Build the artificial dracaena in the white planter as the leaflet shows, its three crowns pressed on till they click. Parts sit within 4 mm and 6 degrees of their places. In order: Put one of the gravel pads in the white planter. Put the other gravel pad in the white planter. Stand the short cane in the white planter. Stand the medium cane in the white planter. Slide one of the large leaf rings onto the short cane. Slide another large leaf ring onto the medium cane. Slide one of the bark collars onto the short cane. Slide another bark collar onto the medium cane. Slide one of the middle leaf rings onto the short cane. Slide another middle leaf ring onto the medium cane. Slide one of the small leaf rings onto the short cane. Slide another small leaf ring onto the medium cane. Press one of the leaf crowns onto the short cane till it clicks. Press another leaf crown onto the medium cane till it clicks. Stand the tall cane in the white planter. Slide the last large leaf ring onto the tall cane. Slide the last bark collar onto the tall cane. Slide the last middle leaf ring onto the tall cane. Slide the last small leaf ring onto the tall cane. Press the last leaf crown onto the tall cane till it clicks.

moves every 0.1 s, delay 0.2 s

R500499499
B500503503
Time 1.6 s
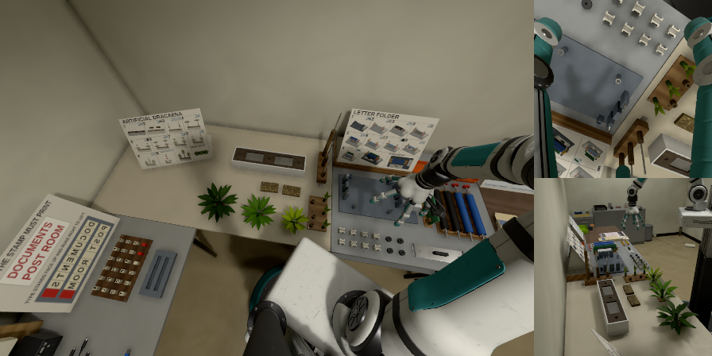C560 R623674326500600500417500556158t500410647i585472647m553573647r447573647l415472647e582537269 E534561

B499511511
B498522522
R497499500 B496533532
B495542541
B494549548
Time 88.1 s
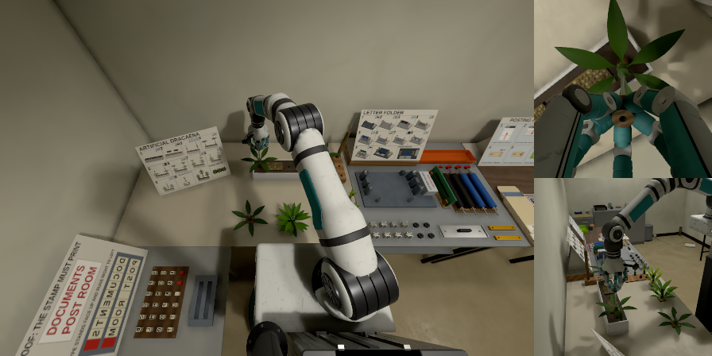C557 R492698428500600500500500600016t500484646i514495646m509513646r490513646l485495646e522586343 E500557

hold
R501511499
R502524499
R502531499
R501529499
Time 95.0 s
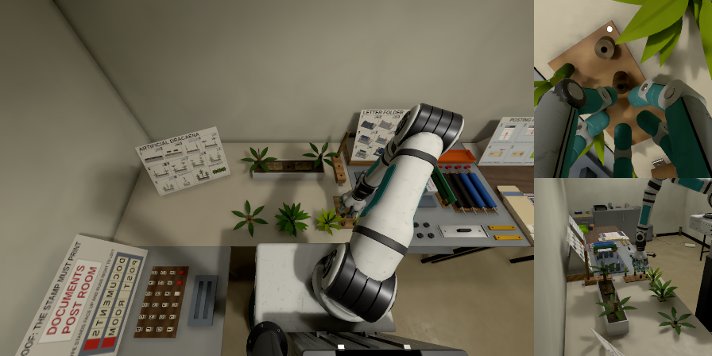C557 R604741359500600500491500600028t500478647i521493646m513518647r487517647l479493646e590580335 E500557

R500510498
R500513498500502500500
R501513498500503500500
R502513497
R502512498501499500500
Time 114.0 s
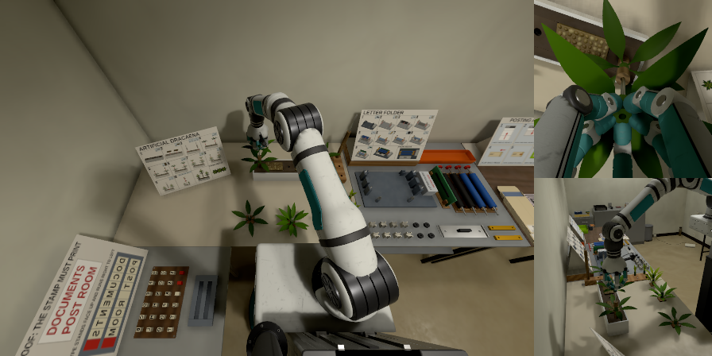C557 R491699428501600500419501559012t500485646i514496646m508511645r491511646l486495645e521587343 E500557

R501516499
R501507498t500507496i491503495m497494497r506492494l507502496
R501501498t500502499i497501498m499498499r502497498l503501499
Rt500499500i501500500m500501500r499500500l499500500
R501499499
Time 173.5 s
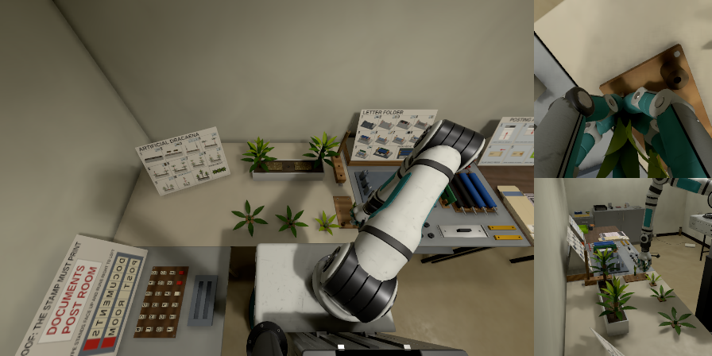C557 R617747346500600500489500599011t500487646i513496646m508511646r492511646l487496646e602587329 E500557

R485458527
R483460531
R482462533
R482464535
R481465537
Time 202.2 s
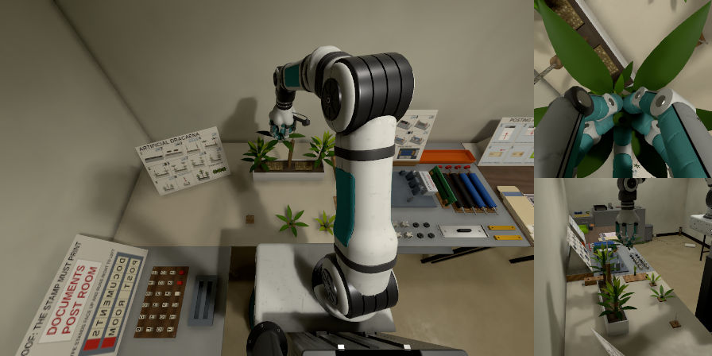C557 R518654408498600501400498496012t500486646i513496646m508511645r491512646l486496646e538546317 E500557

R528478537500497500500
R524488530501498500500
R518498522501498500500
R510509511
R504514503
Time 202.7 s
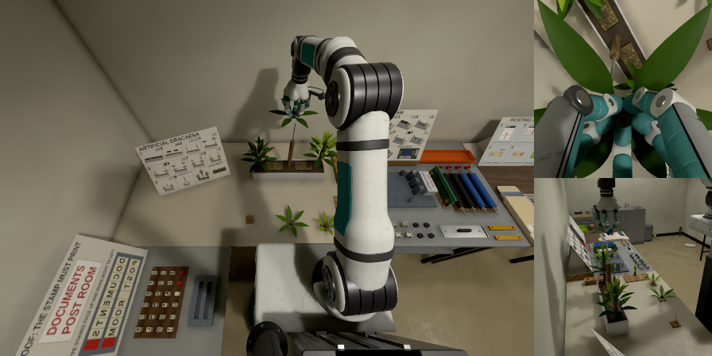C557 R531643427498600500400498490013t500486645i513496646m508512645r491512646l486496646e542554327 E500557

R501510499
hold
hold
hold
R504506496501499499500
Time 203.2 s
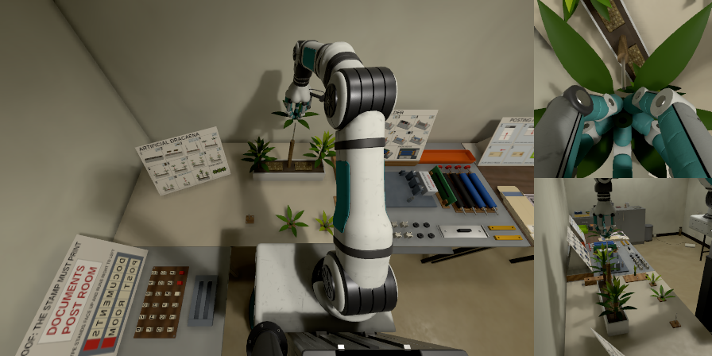C557 R533648429498600500401498490013t500486645i513496646m508512645r491512646l486496646e543557331 E500557

R506512494
R505512495500499500500
R502508498
R501507499
R501506499
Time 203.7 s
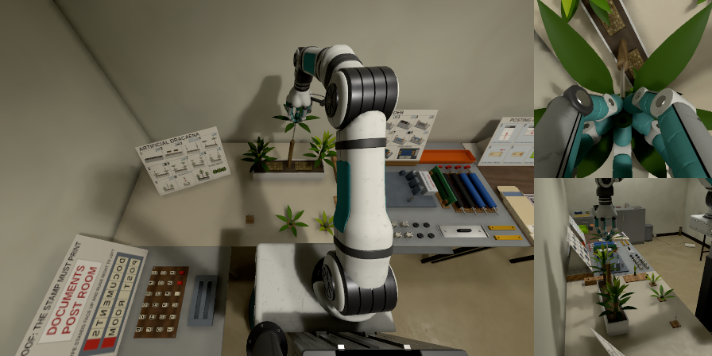C557 R534652428499600501401499488013t500486645i513496646m508512645r491512646l486496646e543557330 E500557

R501504498
hold
hold
hold
R502515499
R502531499t500508496i489505494m496491495r509489493
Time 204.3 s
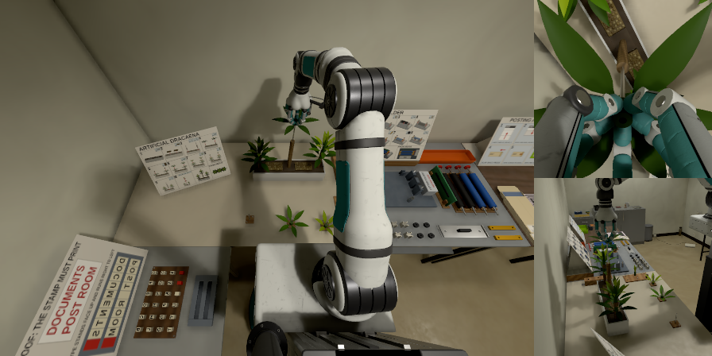C557 R534655428499600501401499488013t500486645i513496646m508512645r491512646l486496646e543558331 E500557

R502538499
R501536499
R501536498
R501535498
R502523498
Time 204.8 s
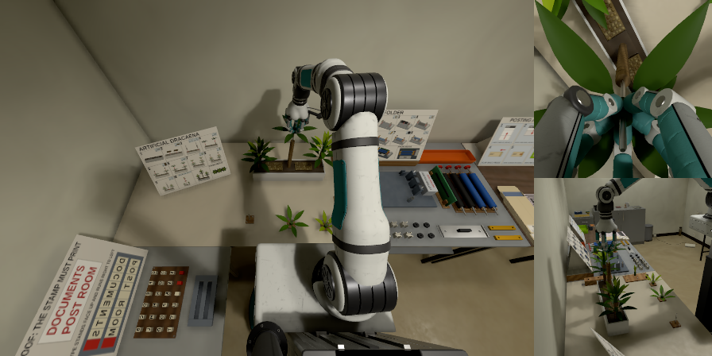C557 R534670428499600501401499488013t500486645i513496646m509511646r491512646l487496646e543563335 E500557

R502510499t500506497i491504495m496494496r506491494l509503495
Rt500502499i497501498m499498499r502497498l503501498
Rt500499500i501500500m501500500r500501500l499500500
hold
Rt500499500i501500500m500501500r500501500
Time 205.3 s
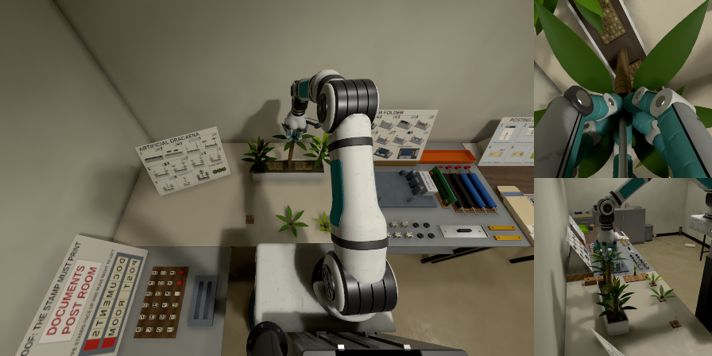C557 R534681428499600501401499488013t500486646i513496646m509512646r491512646l486496646e543567338 E500557

Rm500501500r499500500l499499500
Rt500497500i503499500m502503500r498502500l497499500
Rt500494500i506498500m503504500r497504500l495498500
hold
hold
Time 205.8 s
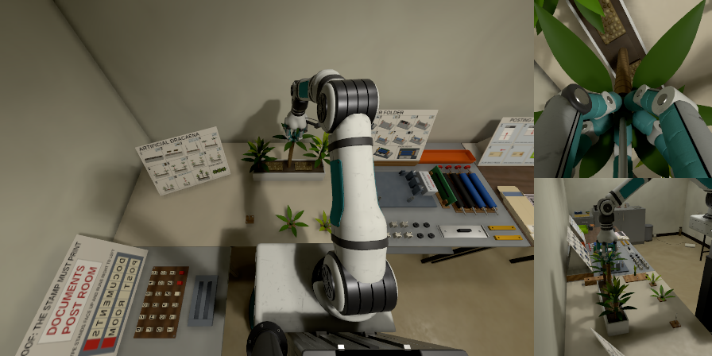C557 R534680428499600501401499488018t500484646i516495646m510514646r490514647l484495646e543567338 E500557

hold
hold
R501487499t500500501l499500501
R501473499
R501458499m500501500
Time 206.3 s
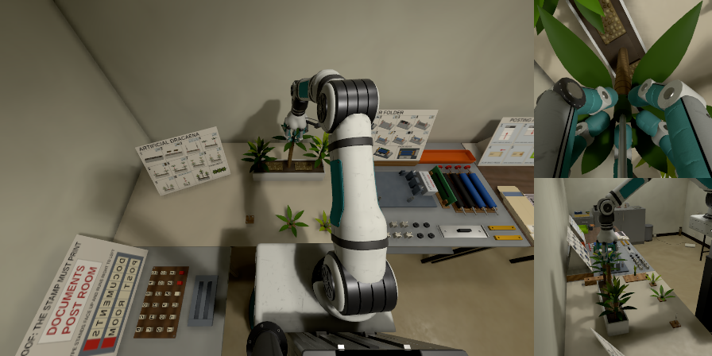C557 R534680428499600501401499488027t500478646i521493647m513517646r487518647l480494646e543567338 E500557

R500452498
R500453499
R501460498t500498500i501500500m501501501r499501500l499499500
R505473495500501500500i502499500m502502501r499502500
R511485489500502500500
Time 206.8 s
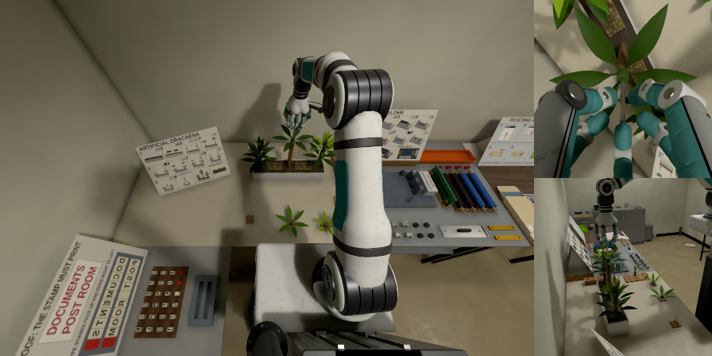C557 R534658428499600501401499488028t500478647i521493647m513518646r487518647l479494647e543559332 E500557

R519498478500503500500i501500500m501501500l499500500
R527506469500505500500
R531514463499506500500
R533520462499507500500
R532525462500508500500
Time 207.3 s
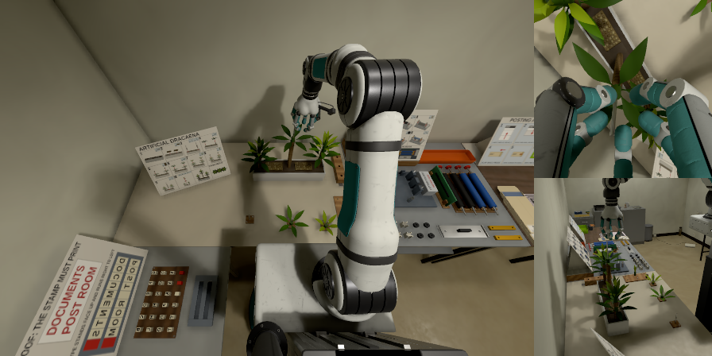C557 R543655418499600501400499494032t500476647i523493647m514519647r486520647l477493647e546551325 E500557

R531526463500508500500
R531528464500508500500
R530529465499509500500
R529530465499509500500
R529532466500509499500
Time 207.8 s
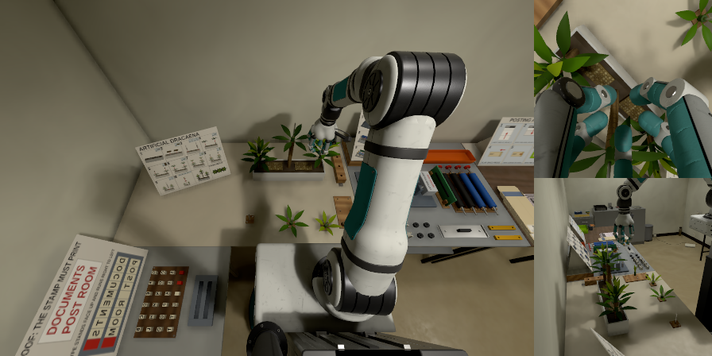C557 R560669398499600501400499509032t500476647i523493647m514519647r486520647l477493647e553545317 E500557

R529533466500509499500
R528533467500509500500
R527534467500509500500
R527535468500509499500
R526536468500509499500
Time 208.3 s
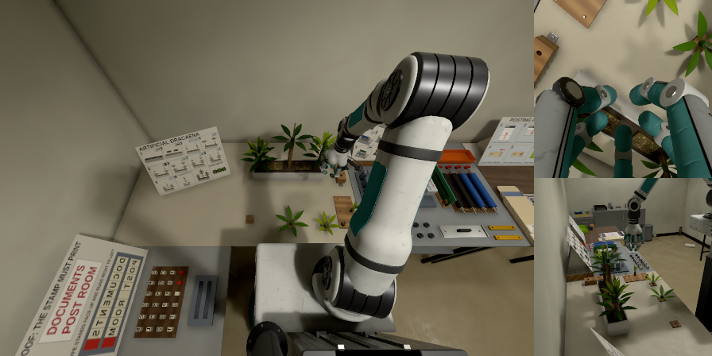C557 R575687381499600501403499526032t500476647i523493647m514519647r486520647l477493647e560545317 E500557

R526537469500509500500
R525538470500508500500
R525538471500508499500
R524539471499508499500
R523540471499508500500
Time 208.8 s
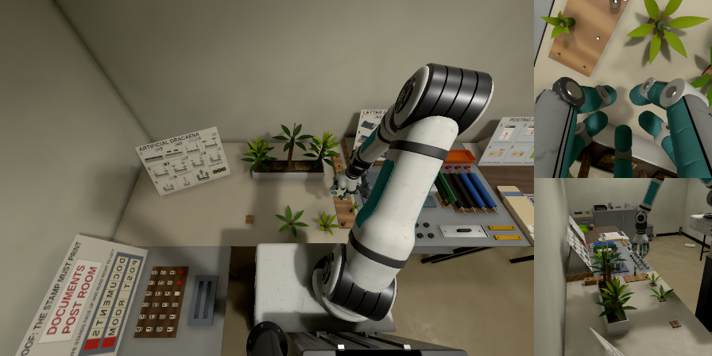C557 R590710363500600501409499543032t500476647i523493647m514519647r486520647l477493647e574554324 E500557

R522541473500508500500
R522541474501508499500
R519541476500507499500
R516539480500506499500
R510533487500504499500
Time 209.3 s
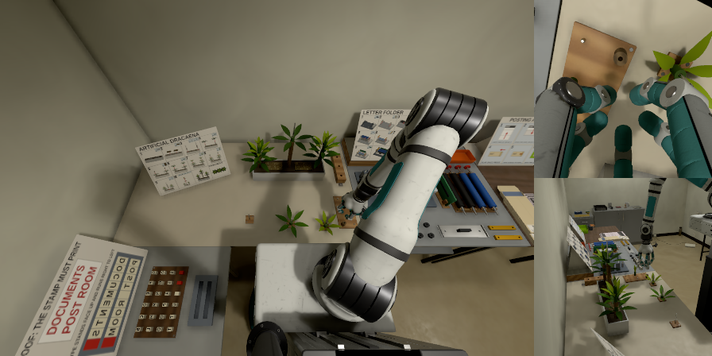C557 R600730350499600500416499554032t500476647i523493647m514519647r486520647l477493647e586567328 E500557

R504524493
R501512497
R500503499
hold
hold
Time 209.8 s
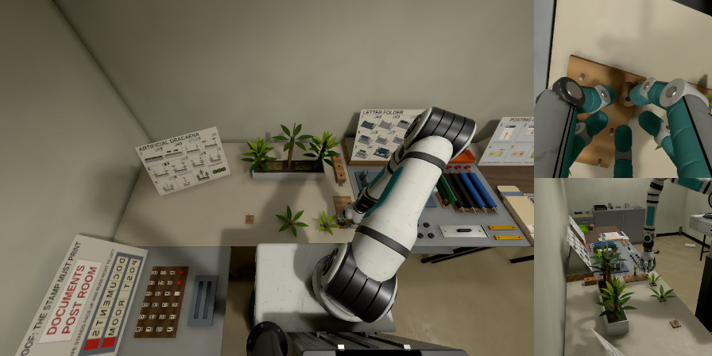C557 R604744346500600500419500558032t500476647i523493647m514519647r486520647l477493647e594580332 E500557

hold
hold
R499500500
hold
hold
hold
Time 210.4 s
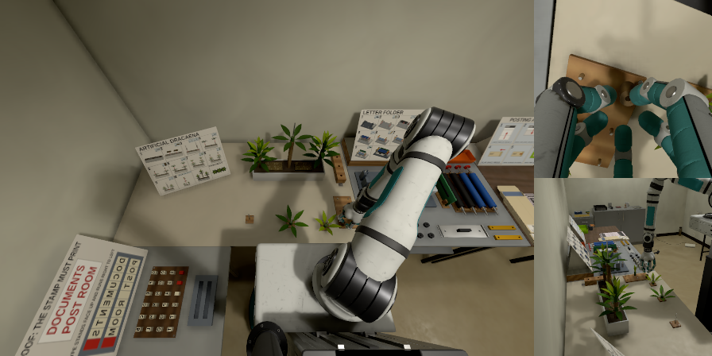C557 R604744346500600500419500558032t500476647i523493647m514519647r486520647l477493647e594581332 E500557

R497506499500501500500
R494513499
R495517499
R499517500500500499500
R500514500
R500509499
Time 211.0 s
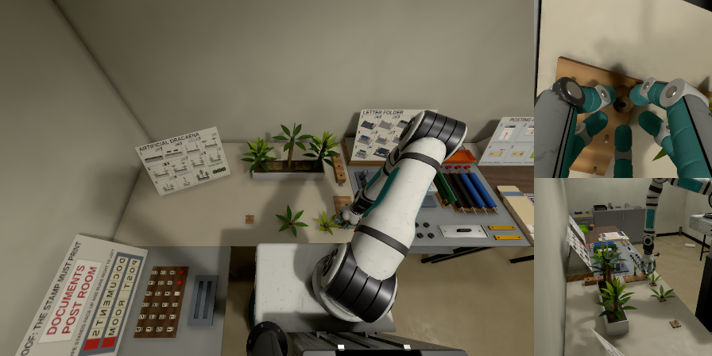C557 R602749346500600500419500559032t500476647i523493647m514519647r486520647l477493647e594585334 E500557

R500504499
hold
hold
Rt500502500i498500500m499498500r501498500l502501500
Rt500506500i495501500m497495500r503495500l506502500
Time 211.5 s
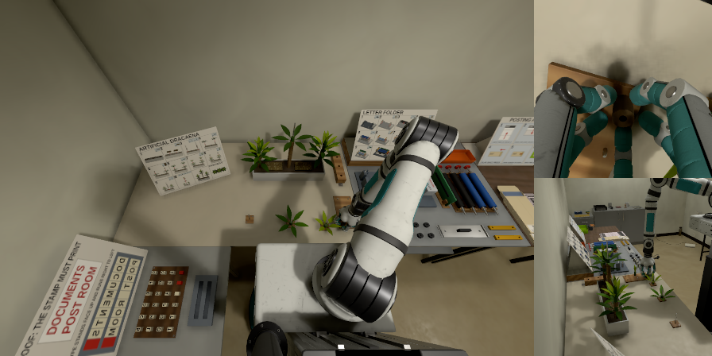C557 R602753346501600500419501559032t500476647i523493647m514519647r486520647l477493647e595590336 E500557

Ri492503500
Rt500506500i495502500m496495500r503495500l506502500
Rt500505500i495502500m496495500r504495500l506502500
Rt500503498i497501498m497497498r502497498l504501498
Rt500505496i492502495m495493495r505493495l508502495
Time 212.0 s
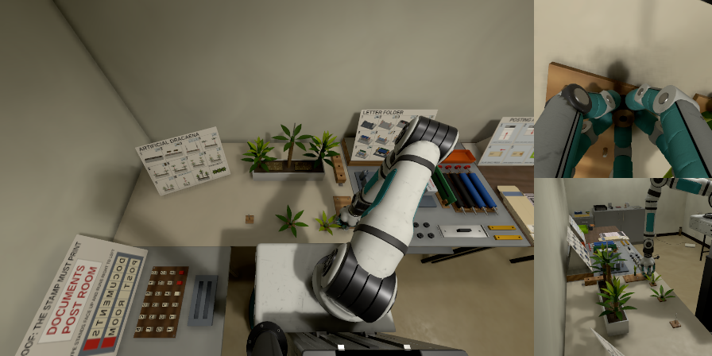C557 R602753346501600500419501559018t500484647i516495647m511514648r490514647l484495648e595590336 E500557

Rt500509495i488504493m492489492r507490493l512504492
Rt500509495i488504493m492489492r508490493l513505492
hold
hold
R500487499r507490493
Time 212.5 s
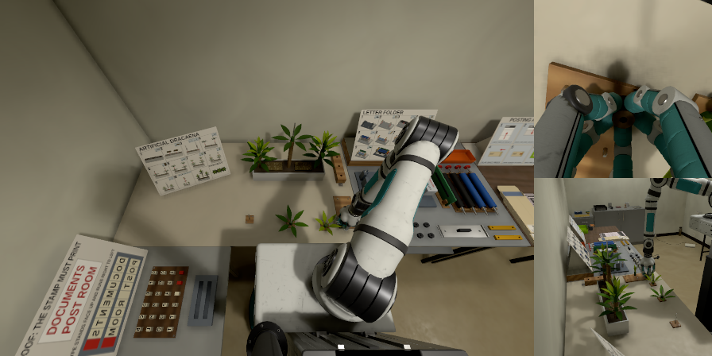C557 R602753346501600500419501559015t500485646i515496646m510513646r491513646l485495646e595590336 E500557

R498475500
R493467507
R487464514
R481460521
R477458526
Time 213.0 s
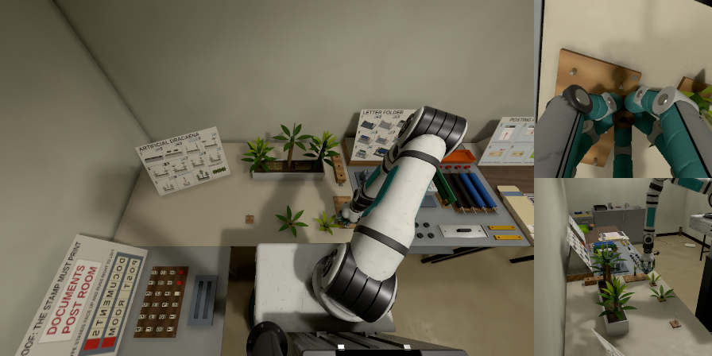C557 R601743348501600500419501559015t500485646i515496646m510513646r491513646l485495646e592581334 E500557

R475458528
R475458528
R474459528
R474459529
R475460530i488502494l512506493
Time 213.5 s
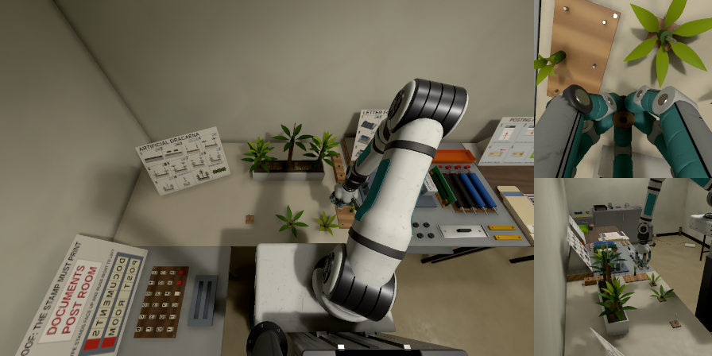C557 R588720363502600500419501559015t500485646i515496646m510513646r491513646l485495646e576563331 E500557

R475460530
R474460530
R474460530
R474460531
R474460530
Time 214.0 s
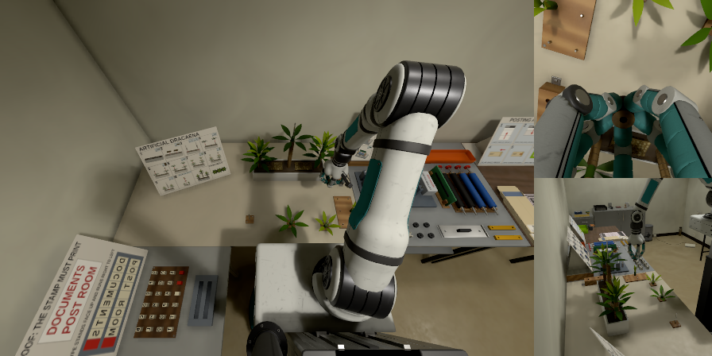C557 R573697381502600500419501559015t500485646i514495646m510513646r491513646l485495646e561550324 E500557

R474461530
R474461531
R474461531
R474461531
R474462531500500500500
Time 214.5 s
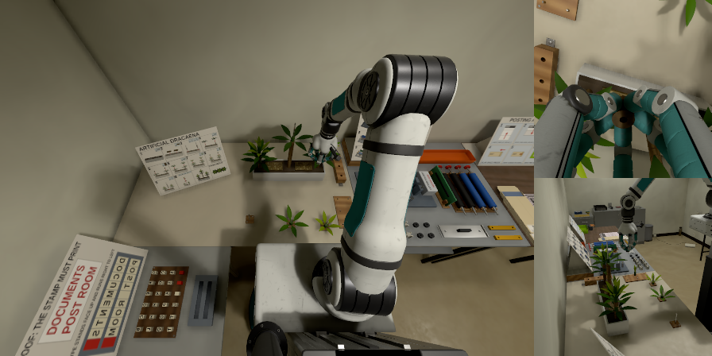C557 R560678396501600500419501559015t500485646i514495646m510513646r491513646l485495646e554547321 E500557

R474462531
R474462531
R473463531
R473465532
R474467531
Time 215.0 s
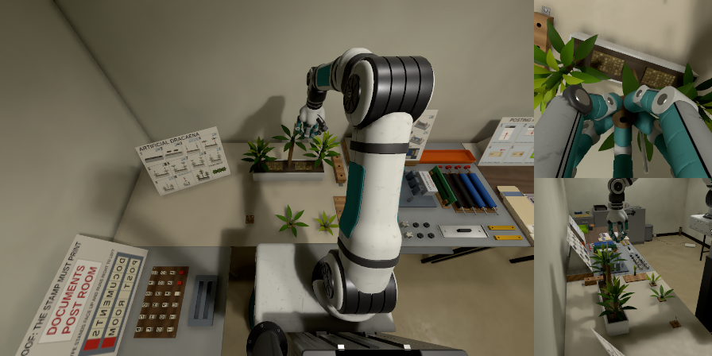C557 R545657413502600499419502559015t500485646i514495646m510513646r491513646l485495646e548548322 E500557

R478475526
R483486520
R491501511
R497511504
R501510499i488504493m491490492r506490494
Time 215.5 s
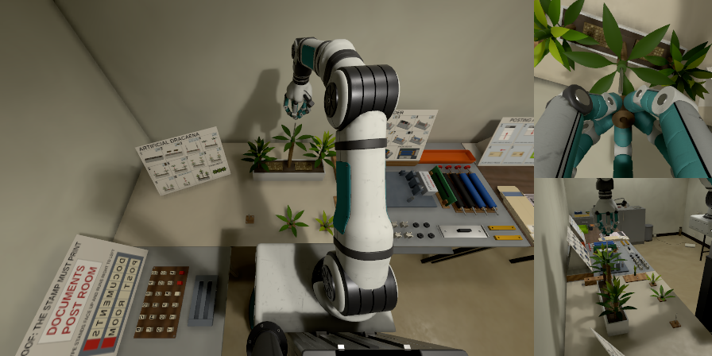C557 R533645428502600499419502559015t500485646i514495646m510513646r491513646l485495646e543555329 E500557

hold
hold
hold
hold
hold
R502499499
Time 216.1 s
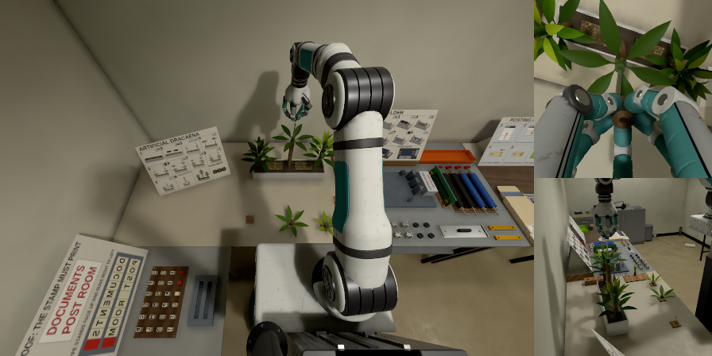C557 R532649428501600499419502559015t500485646i514496646m510513646r490513646l485495646e542557331 E500557

hold
hold
R502499498
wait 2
R504504499
R506508499500500501500t500508496i488502493m492489493r507491494
R506509499
R503507499
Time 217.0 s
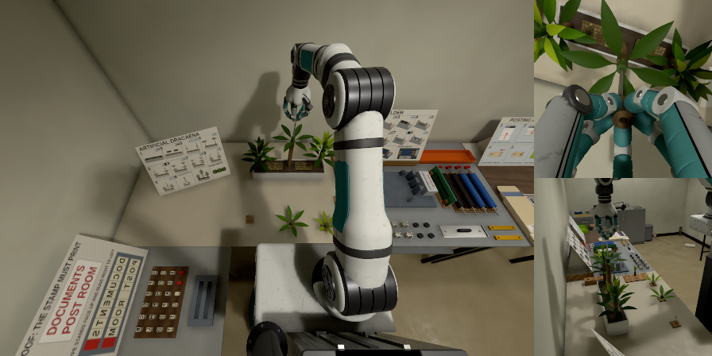C557 R533650428501600499419501559015t500485646i514496646m510513646r490513646l485495646e542557331 E500557

R501507498
R500506498
R501503499
R501500499
hold
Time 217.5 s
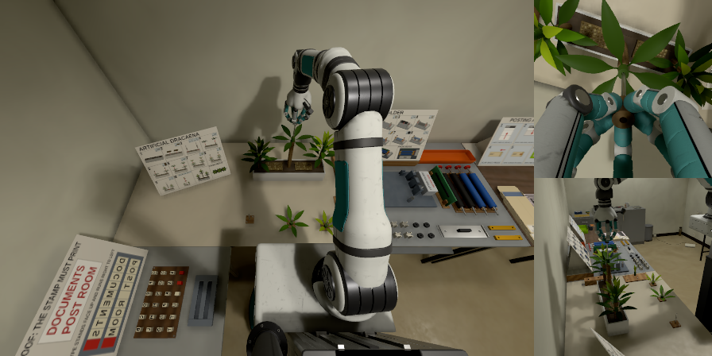C557 R534654428501600499419501559015t500485646i514495646m510513646r491513646l485495646e543558332 E500557

R501499498
R501501498
R501512499
R502523499
R502529499
R502529499
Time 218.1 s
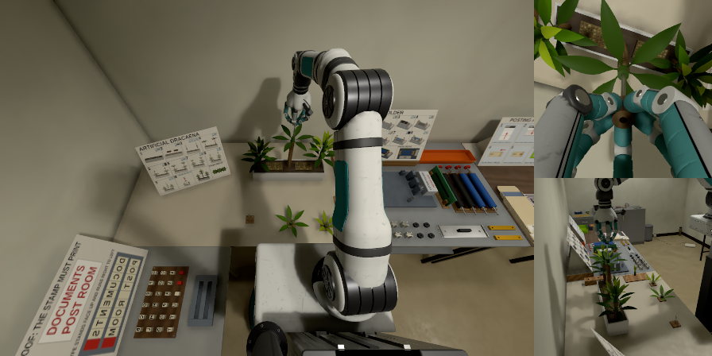C557 R534657428501600499419501559015t500485646i514495646m510513646r491513646l485495646e543559333 E500557

R501530498
R501528498
R501518498
R501508499t500506497i491502496m493492495r505492496l509505495
Rt500502499i497501498m498497498r502497498l503502498
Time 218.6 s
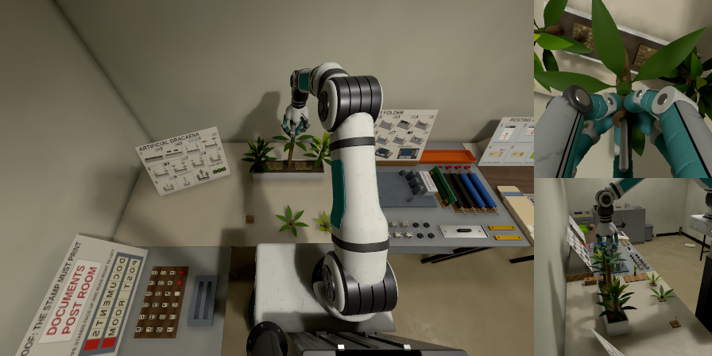C557 R534673428501600499419501559015t500485646i514495646m510513646r491513646l485495646e542565337 E500557

Rt500499500i501500500m501500500r500500499l499500500
Rr500501500
Rt500499500m500501500r500501500l499500500
Ri500500499r499501500
Rt500497499i503499499m501502499r498502499l497499499
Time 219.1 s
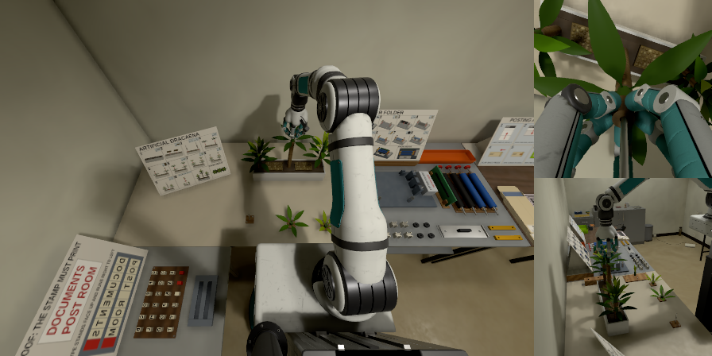C557 R534675428501600499419501559019t500483646i516495646m511514647r490514646l484495647e542566337 E500557

Rt500495500i505498500m503504500r497504500l495498500
Ri505498501
Rt500497501m501502501r498502501
Rm500501500
hold
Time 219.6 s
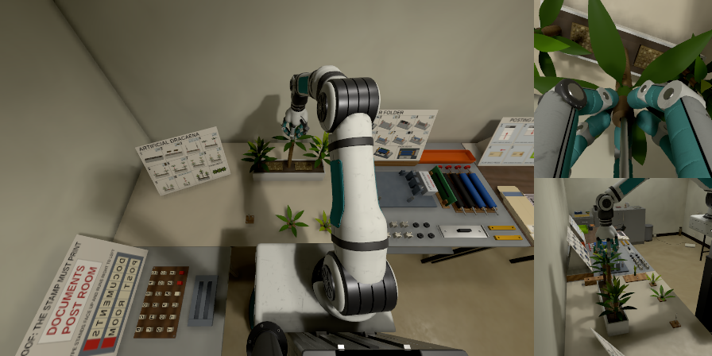C557 R534675428501600499419501559027t500479646i520494646m513518646r487518646l480493646e542566337 E500557

hold
R502487499
R501474499
R501461499
R501456498t500502500i499500500m499499500r501499500l502501500
R501460498t500501500
